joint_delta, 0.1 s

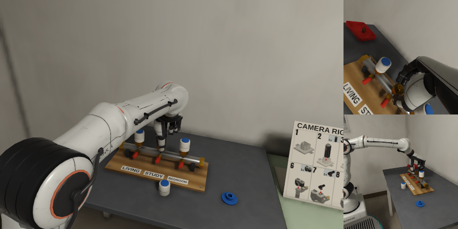R joints 22 9 88 5 58 -52, 676 -165 102, 1 -3 -100, 100 9 1, 38, tips 21 37 177, 34 96 178, 9 96 178, -14 59 91, -30 55 83. Torso joints 223. Base. Camera -55 -201 595, 90 0 -44, 4 -100 8

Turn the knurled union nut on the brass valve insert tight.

R531542448564606272500t500500500i500500500m500500500r499499501l500500501 B500500500
